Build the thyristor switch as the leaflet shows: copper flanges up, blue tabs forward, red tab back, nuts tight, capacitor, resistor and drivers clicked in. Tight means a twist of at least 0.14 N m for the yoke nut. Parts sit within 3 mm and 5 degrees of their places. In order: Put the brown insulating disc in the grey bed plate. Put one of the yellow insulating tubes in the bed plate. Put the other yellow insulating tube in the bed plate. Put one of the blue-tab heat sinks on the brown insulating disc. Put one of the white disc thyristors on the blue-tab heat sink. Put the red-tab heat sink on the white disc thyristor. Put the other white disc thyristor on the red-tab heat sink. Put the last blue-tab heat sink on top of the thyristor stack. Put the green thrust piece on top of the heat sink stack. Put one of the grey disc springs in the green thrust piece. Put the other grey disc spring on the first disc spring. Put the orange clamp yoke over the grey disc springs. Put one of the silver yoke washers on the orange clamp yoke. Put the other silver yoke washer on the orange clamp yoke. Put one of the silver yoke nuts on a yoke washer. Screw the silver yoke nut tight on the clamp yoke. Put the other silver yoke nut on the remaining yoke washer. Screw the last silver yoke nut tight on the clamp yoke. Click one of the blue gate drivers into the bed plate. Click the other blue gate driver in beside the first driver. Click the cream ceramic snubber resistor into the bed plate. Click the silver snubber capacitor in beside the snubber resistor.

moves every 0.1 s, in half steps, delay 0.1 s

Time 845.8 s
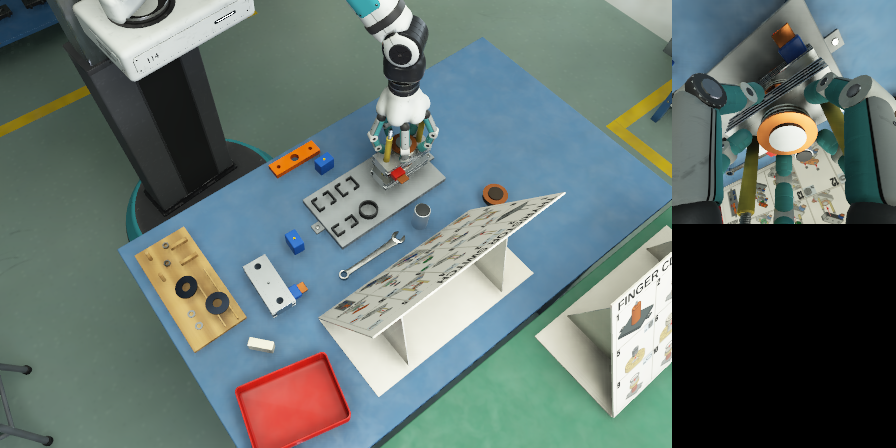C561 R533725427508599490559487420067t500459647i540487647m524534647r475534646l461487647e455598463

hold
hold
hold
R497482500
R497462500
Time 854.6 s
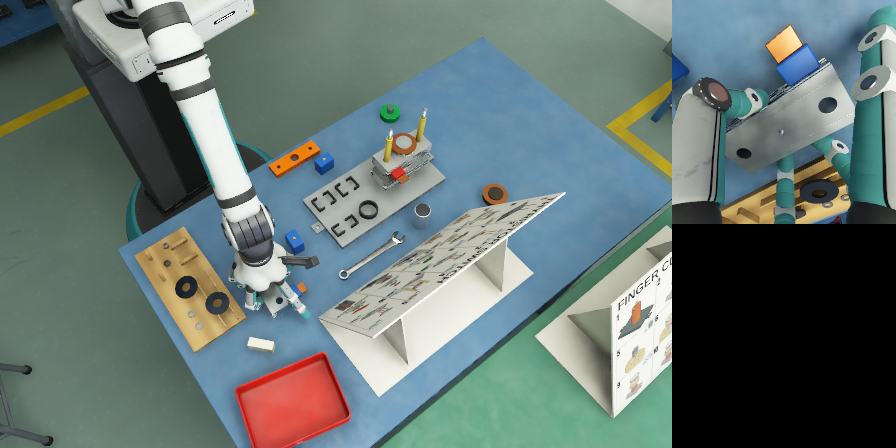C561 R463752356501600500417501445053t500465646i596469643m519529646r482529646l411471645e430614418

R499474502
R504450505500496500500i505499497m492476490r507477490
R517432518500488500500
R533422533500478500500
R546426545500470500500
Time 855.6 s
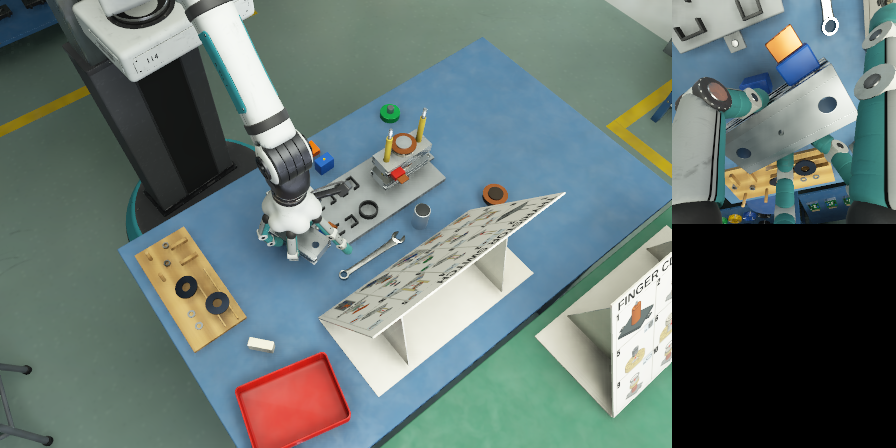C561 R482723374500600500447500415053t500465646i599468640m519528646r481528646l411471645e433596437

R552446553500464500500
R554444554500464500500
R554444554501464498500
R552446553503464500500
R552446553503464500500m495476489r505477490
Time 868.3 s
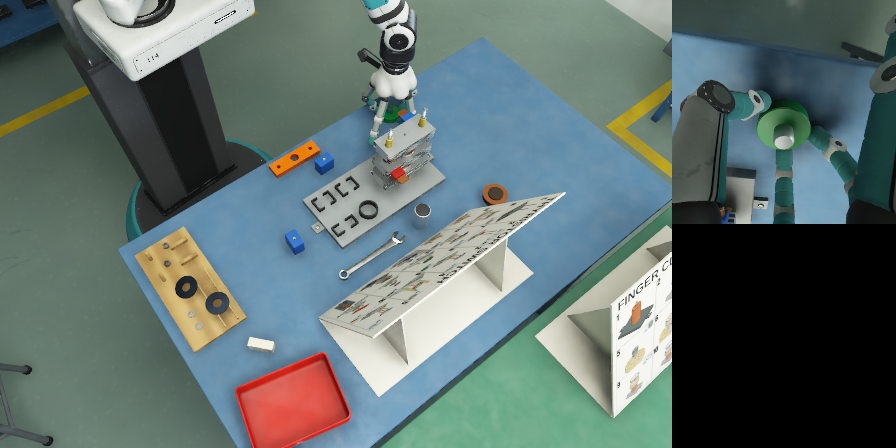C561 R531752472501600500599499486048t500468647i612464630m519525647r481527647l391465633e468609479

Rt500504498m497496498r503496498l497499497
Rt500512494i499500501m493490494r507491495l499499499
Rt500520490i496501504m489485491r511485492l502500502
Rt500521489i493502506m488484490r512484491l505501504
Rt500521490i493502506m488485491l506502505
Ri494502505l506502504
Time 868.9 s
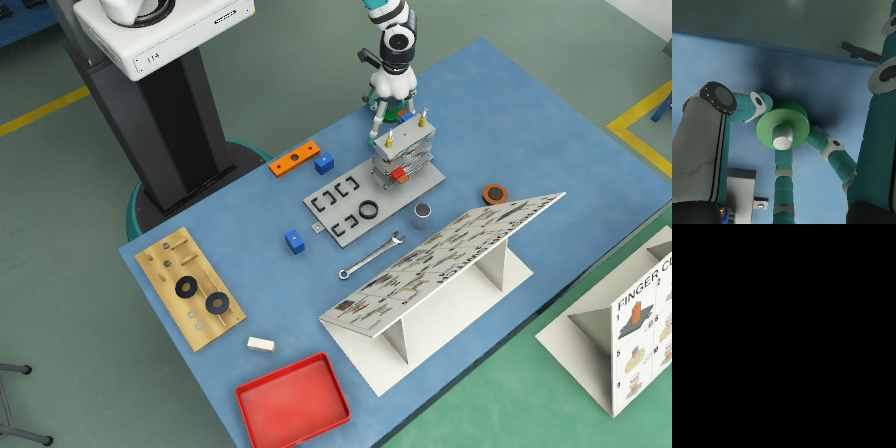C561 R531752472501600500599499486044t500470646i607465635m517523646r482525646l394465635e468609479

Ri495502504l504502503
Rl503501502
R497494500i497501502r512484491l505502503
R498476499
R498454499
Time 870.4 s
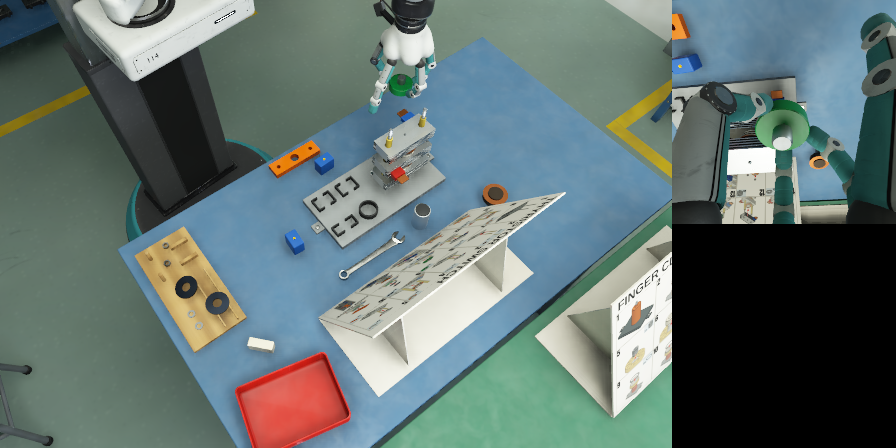C561 R533703448500600500590500455044t500470646i592470644m517523646r482525646l409471644e447588471

R502450423499530502500
R502476428499526502500
R502512441499522502500
R501542456498518499500
R498560473498512499500
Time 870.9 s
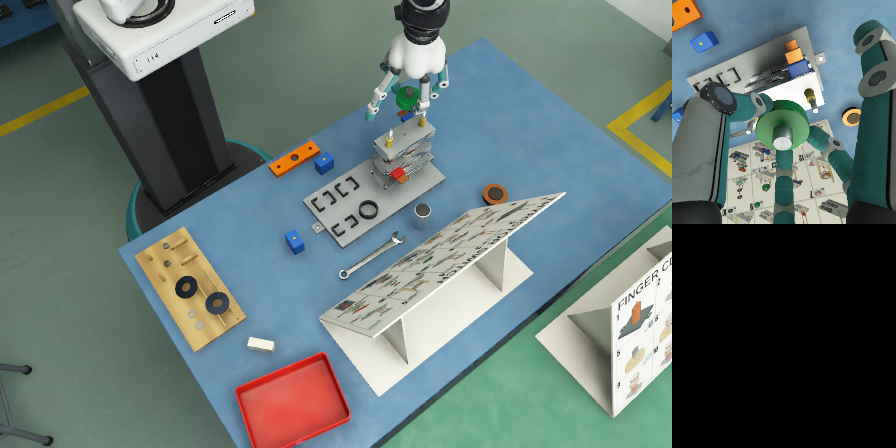C561 R534697429499600500575501434044t500470646i589471645m517523646r482525646l411471645e449592464

R497560485
R496550495
R497534500
R497516500
hold
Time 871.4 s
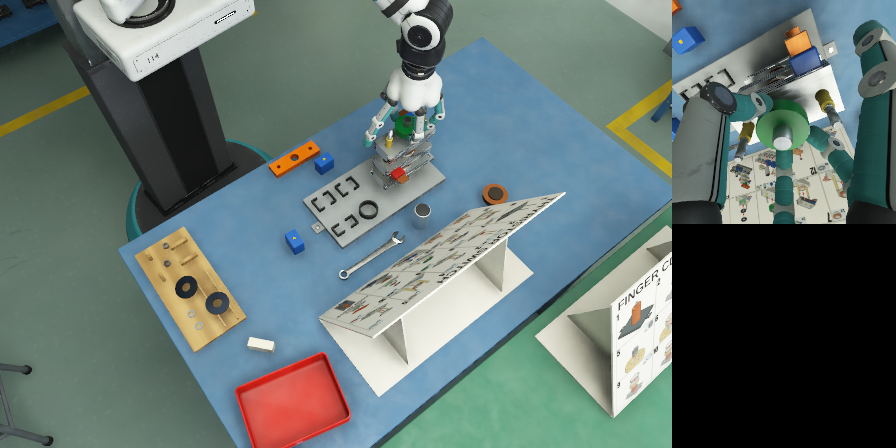C561 R534711426499600499573500432044t500470646i589471645m517523646r482525646l411471645e453597462

hold
hold
R497496500500502500500
R497498500
R497500500
R497504500
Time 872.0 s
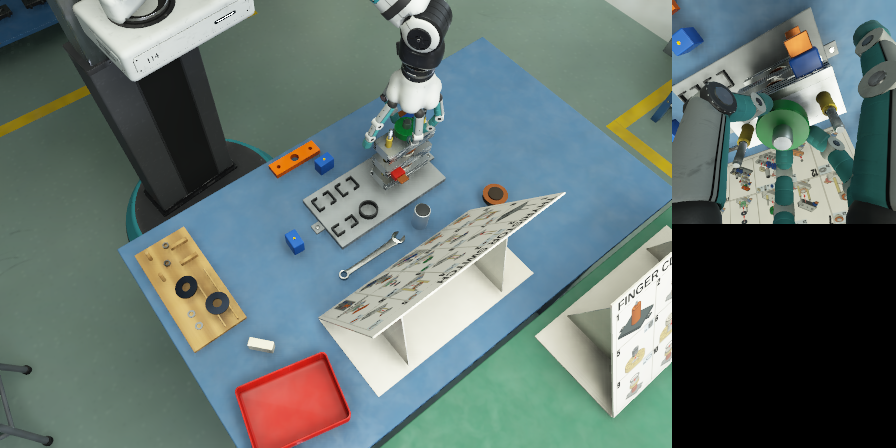C561 R534711426499600499572500431044t500470646i589471645m517523646r482525646l411471645e454597461

R497506500
R497506500
R497504500
R497504500
R496504502
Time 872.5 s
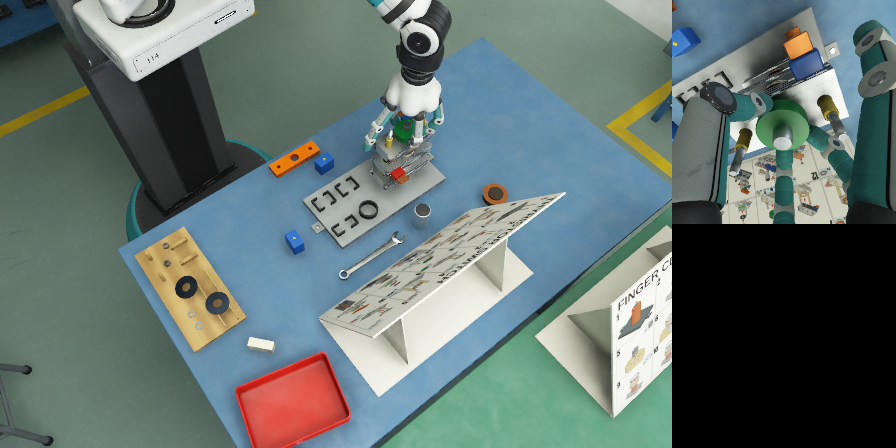C561 R534713426499600499572500431044t500470646i589471645m517523646r482525646l411471645e454598461

hold
R497498500
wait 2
Rt500511496m494492497r506491496
Rt500499500m500499500r500499500
Rm500501500r500501500
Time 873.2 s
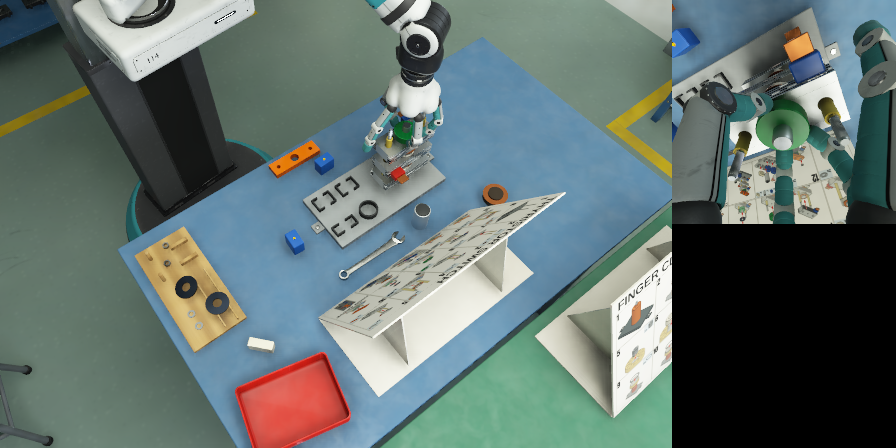C561 R534714426499600499572500431044t500469646i589471645m518524647r482525647l411471645e454598461

Rm500501500r500501500
Rt500500499m500501499
Rm501501499r500501499
Rt500496499i502500499m503504499r497504499l498500499
Rt500494500i512496493m504505500r496505499l488496493
Ri515495491r497504500l482494489
Rt500498501i516495490m501503501r499501501l482494488
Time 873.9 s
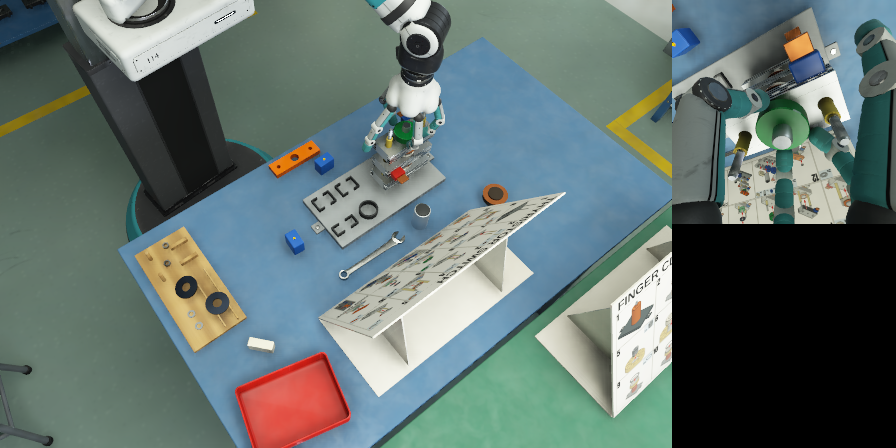C561 R534714426499600499572500431057t500463646i595469642m521529646r479530646l405469642e454598461

Ri513496490
Ri509497492l494498495
Ri506498495l496499496
Ri504499497l497499497
Rl497499497
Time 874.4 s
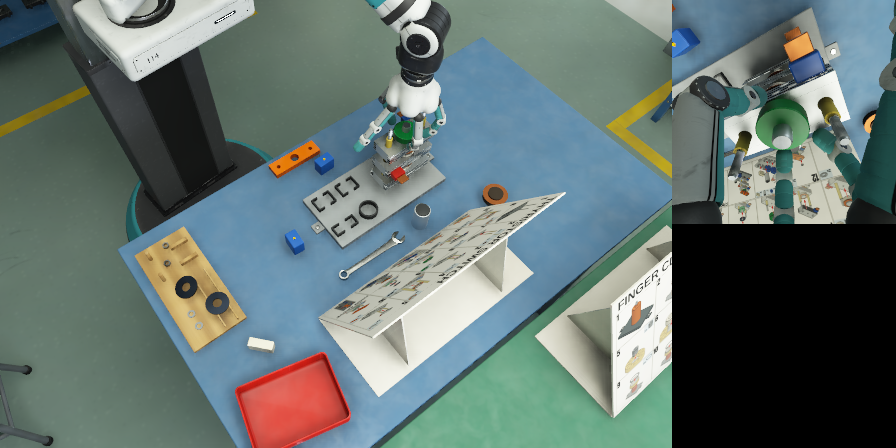C561 R534714426499600499572500431059t500462646i612464630m522531647r478530647l390464632e454598461

R497486500
R497466500
R494444498500502500500t500503500m498496500r502496500
R489428494501506498500t500505500m497496500
R475432486501516498500
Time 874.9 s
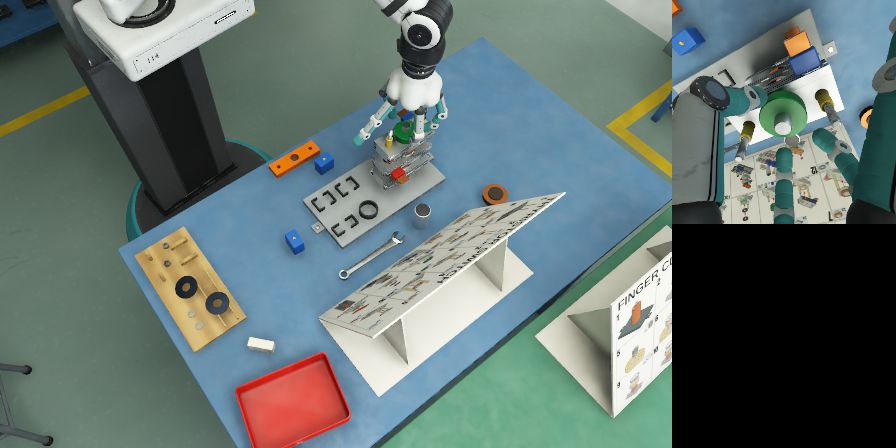C561 R534707426499600499572500431058t500463646i613464629m522530647r479530647l389464631e452595462

R457450474501530498500t500506498i499500501m496494498r504495498l499500499
R440474464501544498500t500501500i500500499m500499499r501499499l498500498
R426498455501556498500l497499497
R418516452501562498500m501502501r499502501
R415526450501562498500i504499496
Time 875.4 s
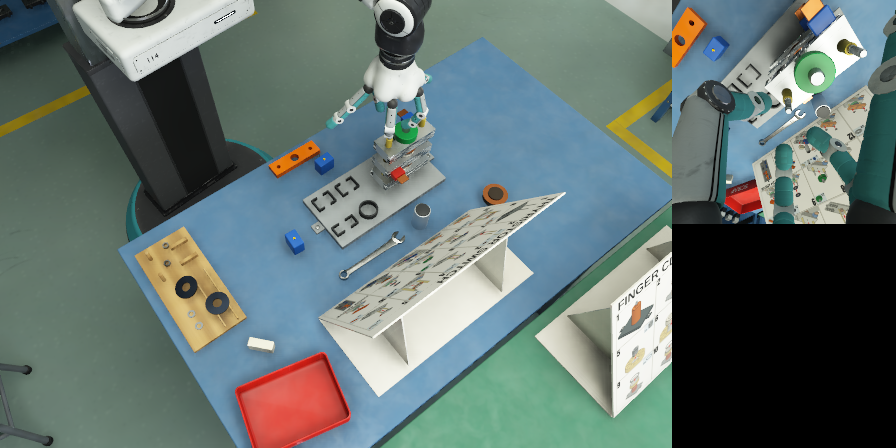C561 R519698417501600500539500408048t500468646i610464632m519526646r481525646l389464631e439586461

R416530448503562500500i504499496
R415532450504562498500
R415534450504562498500
R415532450503562500500i504498496
R416532448503562500500
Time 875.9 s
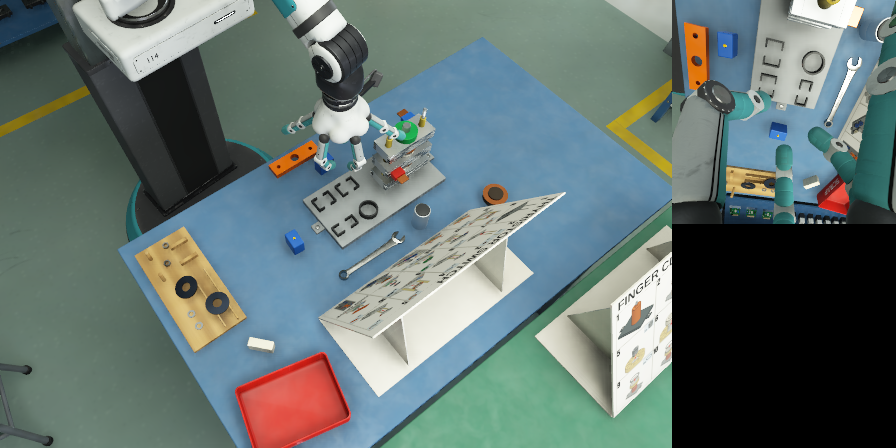C561 R497707403504600502480503402049t500467646i610465632m519527647r481527647l388464630e431584454

R416532448503562500500
R415532450504562501500i501500499
R417532451504562501500
R415532450504562501500
R415532450504562501500
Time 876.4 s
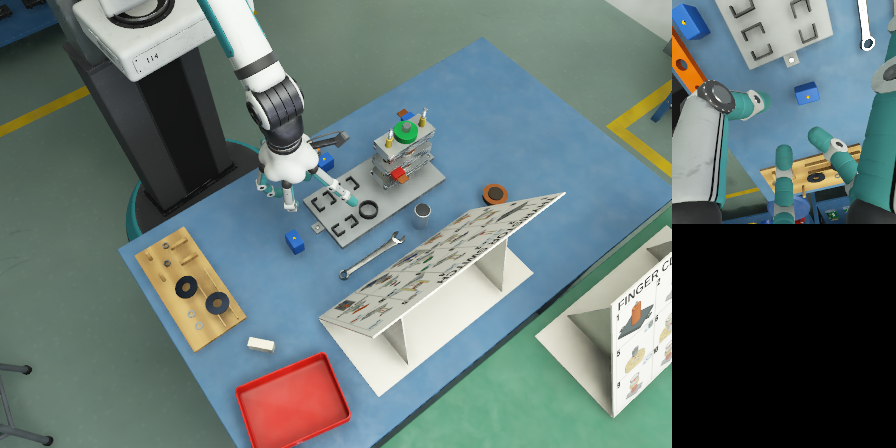C561 R476715390505600504432507427049t500467646i612464630m519527647r481527647l388464630e426585448

R417534451504562501500i502499498
R418534449504560501500
R418532449504560501500
R415532450506562502500i501500499
R415532450506562502500
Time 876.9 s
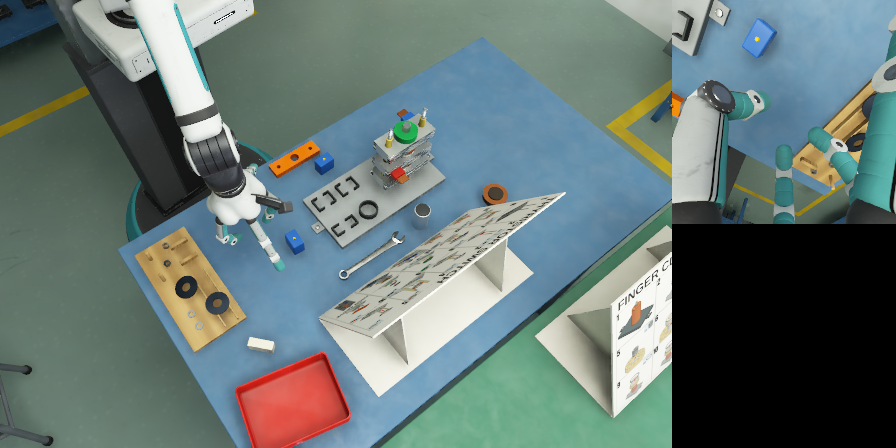C561 R451726374508600506402509484049t500467646i613463629m519527647r481527647l388463630e417591434

R418532449506562502500
R421532452506560502500
R421532454505558504500
R429528458505552504500i502499498
R440524464503544502500
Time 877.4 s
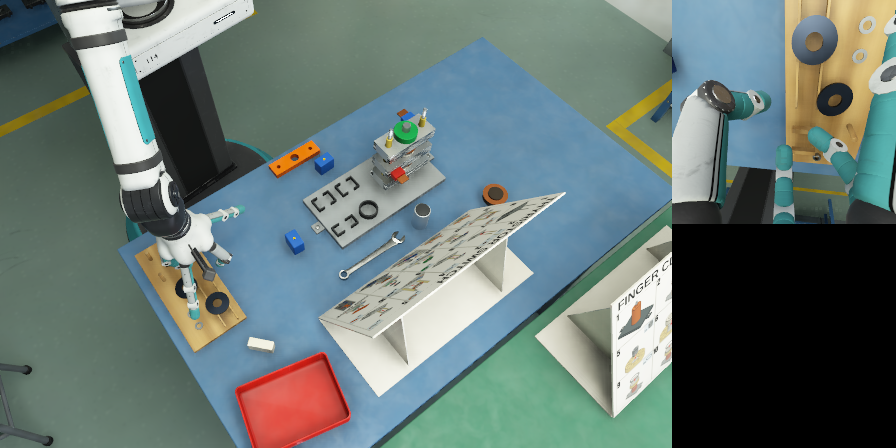C561 R429735361510599507409506541049t500467646i611464631m519527647r481527647l388463630e408599423

R455524473503534502500
R471524485502522501500i501500499
R485518493500510500500
R496506499500504500500
hold
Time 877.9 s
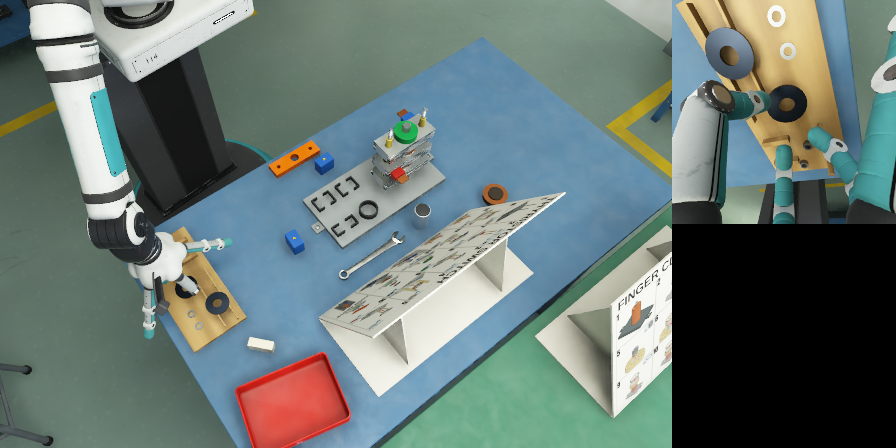C561 R420742355511599508421504561049t500467646i612464630m519527647r481527647l388463630e404603418

R500498503
Ri502499498
R499508502501498498500
R502526501504498495500
R502538501502498494500i500500499
